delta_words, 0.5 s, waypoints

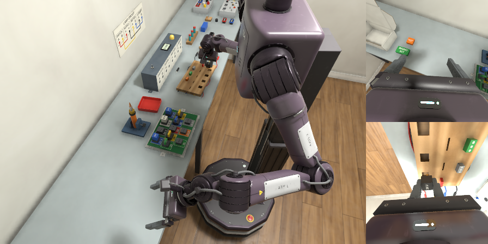R 138 975 1271, 10 95 29, -94 0 34, 27. L -111 728 274, -75 66 2, 3 0 100, 110. Base. Camera 1051, -2 77 64, 100 3 0

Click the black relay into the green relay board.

R left 51 up 27 near 81 ccw 31 close 11 L down 1 near 1 tipaway 0 B500500500
